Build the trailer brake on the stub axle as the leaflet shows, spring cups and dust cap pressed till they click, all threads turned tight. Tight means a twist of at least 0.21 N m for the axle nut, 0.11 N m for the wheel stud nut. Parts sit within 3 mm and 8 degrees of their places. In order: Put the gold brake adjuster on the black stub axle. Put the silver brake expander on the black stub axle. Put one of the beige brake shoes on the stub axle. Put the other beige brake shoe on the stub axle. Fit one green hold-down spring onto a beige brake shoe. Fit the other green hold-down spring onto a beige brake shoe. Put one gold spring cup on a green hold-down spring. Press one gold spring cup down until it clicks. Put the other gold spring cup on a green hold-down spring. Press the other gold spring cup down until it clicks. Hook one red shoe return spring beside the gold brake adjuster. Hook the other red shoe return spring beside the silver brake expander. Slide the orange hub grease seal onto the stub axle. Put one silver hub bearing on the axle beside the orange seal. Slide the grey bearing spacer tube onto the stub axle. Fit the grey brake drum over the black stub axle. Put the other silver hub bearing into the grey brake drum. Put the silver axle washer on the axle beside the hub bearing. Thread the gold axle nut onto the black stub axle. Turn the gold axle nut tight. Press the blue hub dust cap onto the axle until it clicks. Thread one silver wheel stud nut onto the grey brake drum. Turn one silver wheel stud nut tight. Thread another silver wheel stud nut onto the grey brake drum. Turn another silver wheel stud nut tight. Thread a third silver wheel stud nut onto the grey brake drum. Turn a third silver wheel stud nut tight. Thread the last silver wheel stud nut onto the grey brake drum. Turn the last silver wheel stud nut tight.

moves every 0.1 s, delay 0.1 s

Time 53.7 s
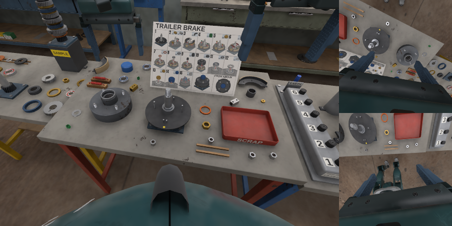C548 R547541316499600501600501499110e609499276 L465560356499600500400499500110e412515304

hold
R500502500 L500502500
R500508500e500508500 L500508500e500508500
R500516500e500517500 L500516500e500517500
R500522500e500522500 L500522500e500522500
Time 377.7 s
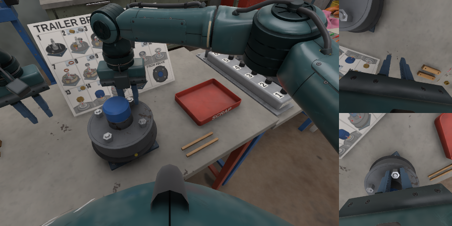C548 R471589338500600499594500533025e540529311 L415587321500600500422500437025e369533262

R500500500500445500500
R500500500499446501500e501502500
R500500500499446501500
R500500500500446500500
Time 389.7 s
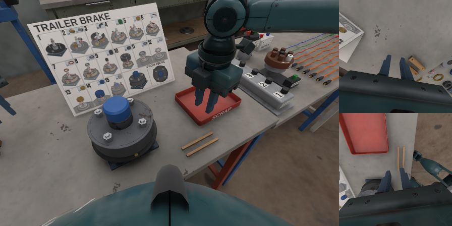C548 R524580323499600500571501430025e593518301 L390587322500600500447500415025e366536251

R521510494500476499500
R517511495500483500500
R510511497500490500500
R503508500
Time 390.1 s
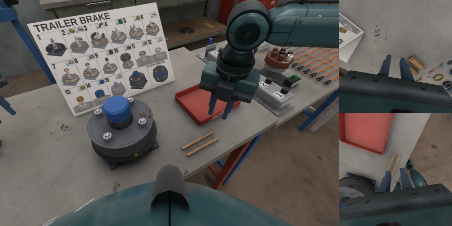C548 R532584321499600500590501457025e602523296 L390586322500600500447500415025e366536251

R500504500
hold
hold
hold
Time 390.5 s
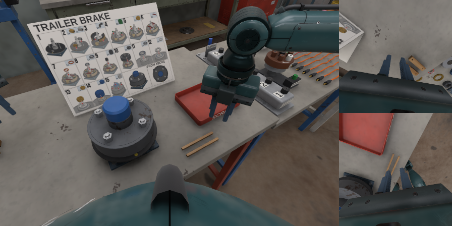C548 R532586321500600500591500458025e603524296 L390586322500600500447500415025e366536251

hold
hold
hold
hold
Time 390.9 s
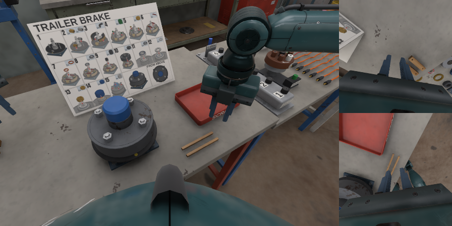C548 R532586321500600500591500458025e603524296 L390586322500600500447500415025e366536251

hold
hold
hold
hold
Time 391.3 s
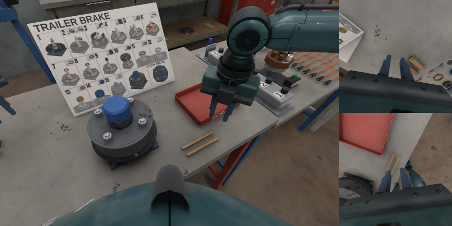C548 R532586321500600500591500458025e603524296 L390586322500600500447500415025e366536251

done
